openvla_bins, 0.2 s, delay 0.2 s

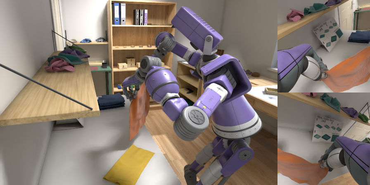R 42 -86 1136, -6 97 23, -92 -14 36, 0, tips 14 46 125, 22 51 126, 4 50 126, -12 46 122. L -28 15 973, 7 80 60, 92 18 -34, 0, tips 10 -40 125, 21 -44 123, 3 -50 126, -13 -47 122. Base. Camera 1460, 2 -94 -33

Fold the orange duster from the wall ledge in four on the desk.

133 139 128 127 126 128 0 128 128 128 128 128 128 128 128 128 128 128 128 129 128 121 115 131 132 0 128 128 128 128 128 128 128 128 128 128 128 128 128 128 128
